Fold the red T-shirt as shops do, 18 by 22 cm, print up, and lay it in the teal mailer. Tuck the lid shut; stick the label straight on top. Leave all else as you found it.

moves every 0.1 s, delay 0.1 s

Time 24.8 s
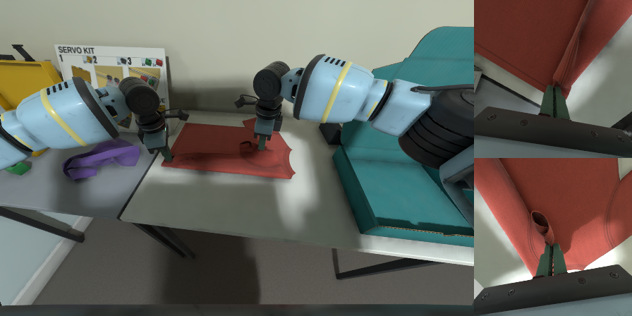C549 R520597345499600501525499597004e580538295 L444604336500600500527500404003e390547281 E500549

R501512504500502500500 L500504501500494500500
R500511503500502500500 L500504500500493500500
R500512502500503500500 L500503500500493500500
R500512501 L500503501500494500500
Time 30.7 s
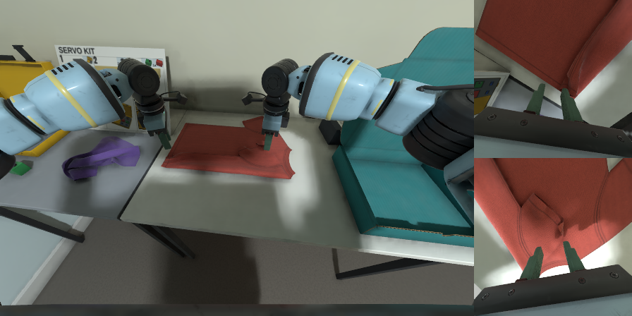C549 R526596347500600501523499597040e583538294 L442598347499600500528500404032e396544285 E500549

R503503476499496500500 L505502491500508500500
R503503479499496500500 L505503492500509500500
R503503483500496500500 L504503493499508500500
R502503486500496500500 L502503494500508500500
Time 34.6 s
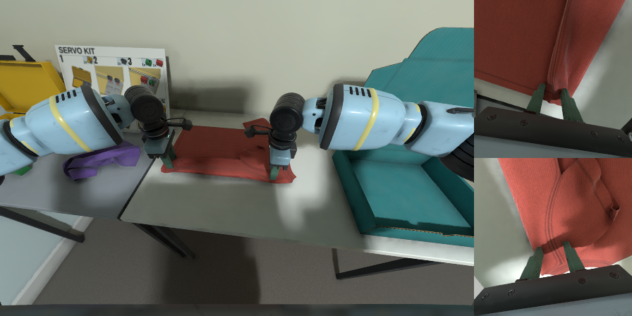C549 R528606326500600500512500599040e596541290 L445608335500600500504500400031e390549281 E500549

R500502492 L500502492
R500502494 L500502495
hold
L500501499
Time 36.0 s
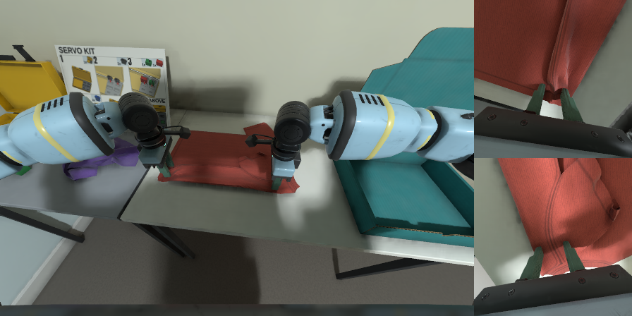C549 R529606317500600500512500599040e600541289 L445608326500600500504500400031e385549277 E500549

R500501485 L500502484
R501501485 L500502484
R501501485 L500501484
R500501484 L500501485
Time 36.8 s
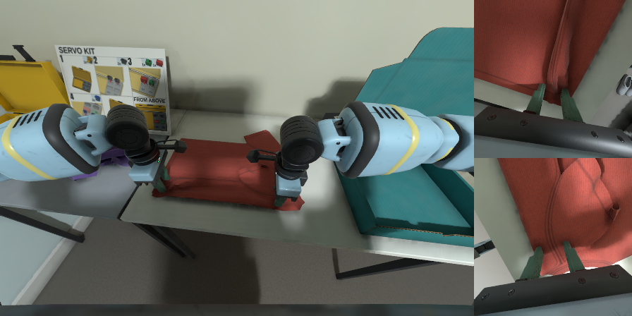C549 R529607303500600500512500599040e604542287 L446608312500600500504500400031e380550272 E500549

R500502485 L500501486
R500502487 L500501487
R500501490 L500502490
R500501493 L500502493
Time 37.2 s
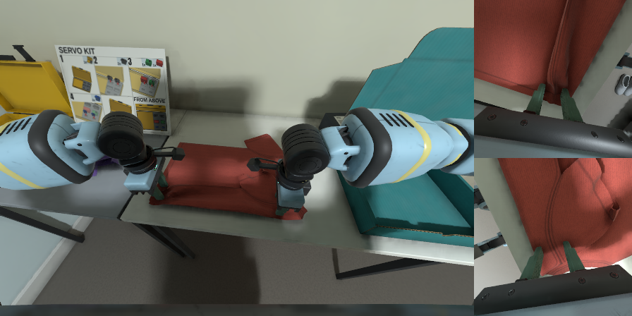C549 R529607297500600500512500599040e605542286 L446608306500600500503500400031e378550270 E500549

R500502496 L500501496
hold
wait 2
R500500500 L500500500
R500498500 L500498500
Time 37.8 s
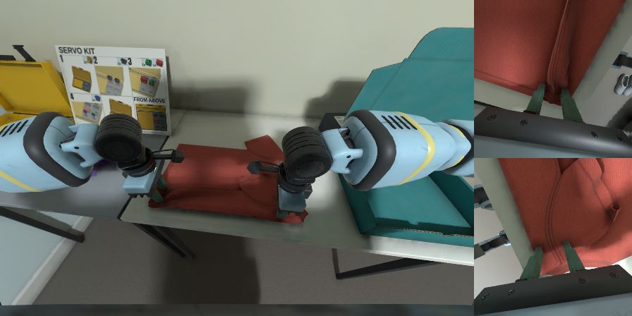C549 R529607296500600500512500599040e605542286 L446608305500600499503499400031e377550269 E500549

R500494500 L500494500
R500491501 L500491501
R500488502 L500488502
R500487503 L500487502
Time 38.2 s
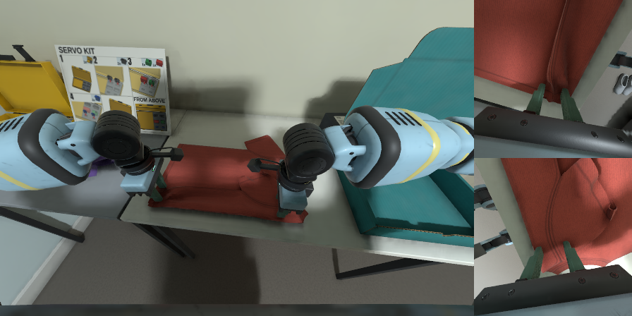C549 R529604296500600500512500599040e605541286 L446606305500600500503500400032e377550269 E500549

R500488508500501500500 L500488505500497500500
R500489513500502500500 L500490510500494500497
R499490522500502500500 L501491516500493500500
R499491529500503500500 L501492521500493500500
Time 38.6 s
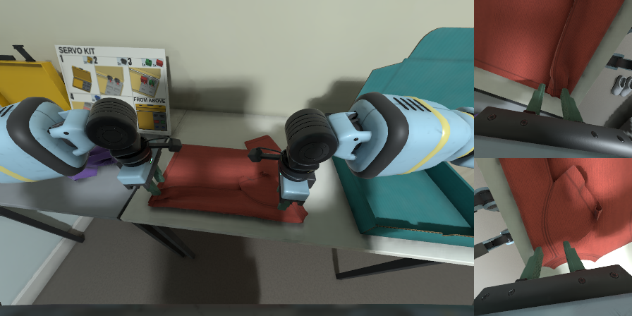C549 R529599299500600500513500599040e605539286 L446600307500600500508500400032e378548270 E500549

R499492536500503500500e490494505 L500493526500493500500
R499493540500502499497e488493506 L500494529501493500500
R499494541500503499497 L501495529501493501500
R499496540501503500500 L501496529500493501497
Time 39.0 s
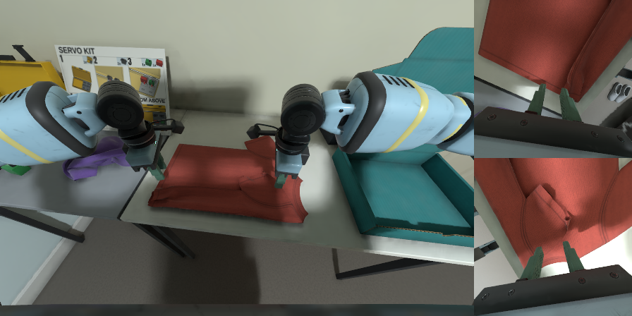C549 R529595314500600499517501599037e601537288 L446597318500600500518500402029e382546275 E500549

R500498538501503500500 L501498527500493500500
R500499535501503500500 L500499525501494500500e510496508
R499501532500503500500 L500501523501494500500
R499502531500503500500e483501506 L500501522501494500500
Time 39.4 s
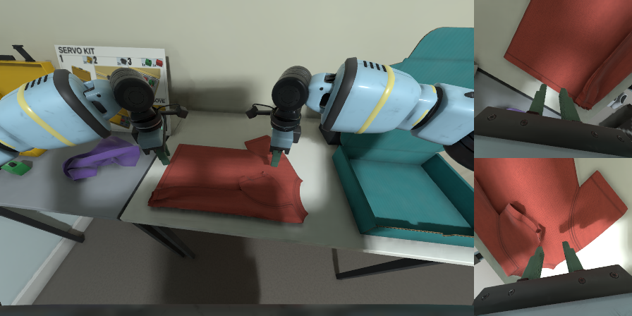C549 R529594331500600500522500598037e594537291 L446596330500600500528500404026e388545279 E500549

R500503531501502500500e482500506 L501502522500495500500
R500504531501502500500e482502505 L501504522500495500500
R499506530501503500500e479504506 L500505521500494500500
R499507529501503500500 L500506521501494500500
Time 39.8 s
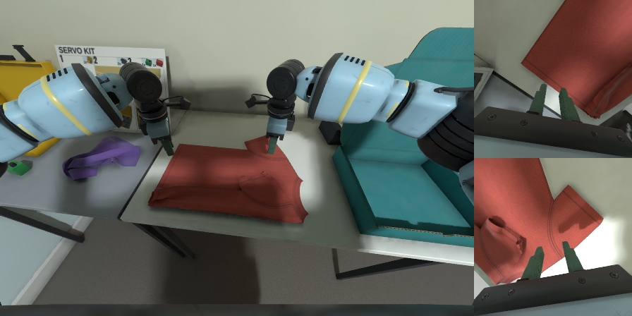C549 R528595344500600499525501597037e586538294 L447597340500600500536500407026e394545284 E500549

R499508528501503500500 L501506521501495500500
R499509526 L501506519500496500500
R499508521500502500500 L500505515500496500500
R500506516 L500505512501497500500
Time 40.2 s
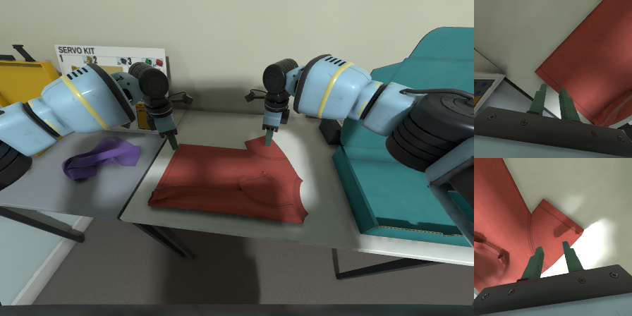C549 R528598357500600500529500596037e575541296 L447600349500600500543500410026e400546287 E500549

R500505511501501500500 L500504508501498500500
R500503507 L500502505
R500501503 L500501502500499500500
hold
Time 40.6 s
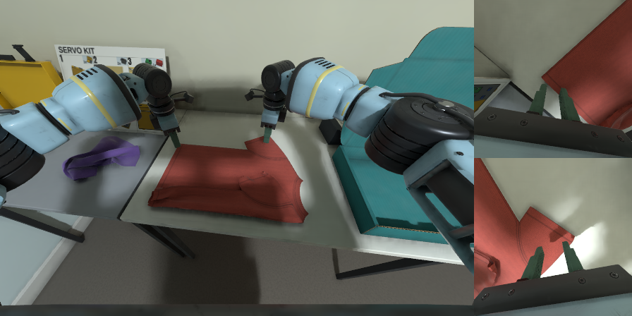C549 R528600362500600500531500595037e569543297 L447601353500600500547500412026e403547288 E500549

hold
hold
hold
R500502501 L500502500
R500504502 L500504501
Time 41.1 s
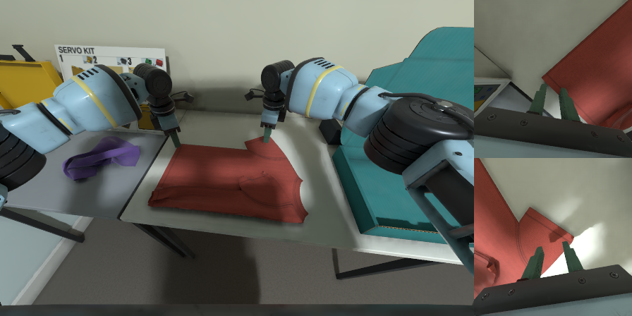C549 R528600362500600500531500595037e569543297 L447602353500600500547500412026e403547288 E500549

R500506502 L501506501
R501506502500501500500 L501506501
R501505502 L500505500
R501505501 L500505500
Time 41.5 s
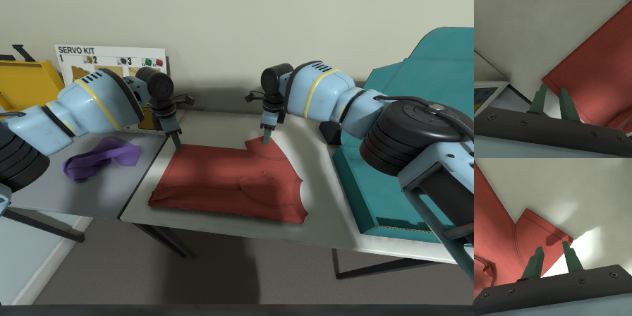C549 R528603363500600500532500595037e567544297 L447604353500600500547500412026e404548289 E500549

R500506501 L500505501
R501506502 L501505501
R501505502 L501505501
R500504502 L500505500
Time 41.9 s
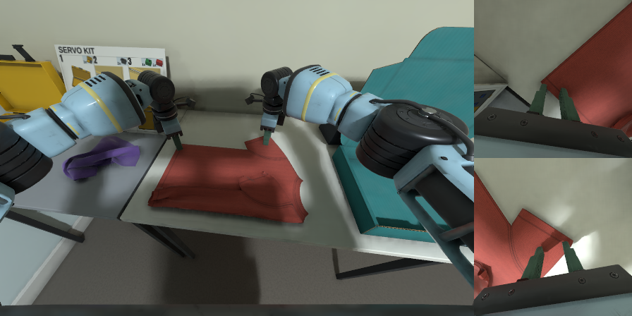C549 R528605364500600500532500595037e566546297 L447606353500600500547500412026e404549289 E500549

L500503500
hold
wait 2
R501502500 L500502500
R500503500 L500503500
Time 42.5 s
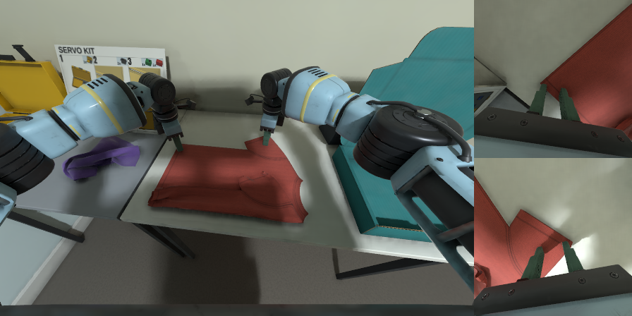C549 R528606364500600500532500595037e565546297 L447607353500600500547500412026e405550289 E500549

R500504500 L500504500
R500504500 L500504500
R500504500 L500504500
L500504500
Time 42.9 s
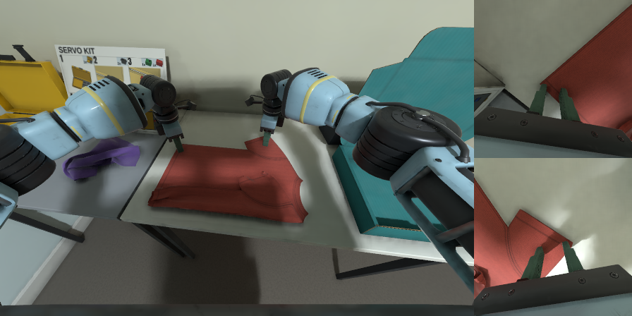C549 R528607364500600500532500595037e565547297 L447609353500600500547500412026e405551289 E500549

hold
L500504500
R500505500
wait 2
R500504499499500500494 L500504500500500500496
R499504498 L501504499
R499504497499500500494 L501504498499500500493
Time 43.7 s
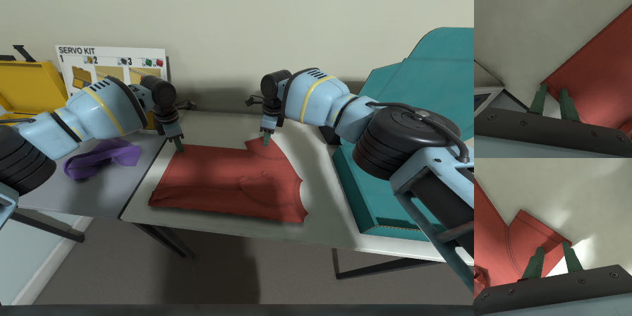C549 R528607364500600500532500595032e565547297 L447609354500600501547501412023e405551289 E500549

R499504497 L501504498
R499504497500500499494 L501504498500500500497
R499504496
R499504496499500500495 L500504498500500500497
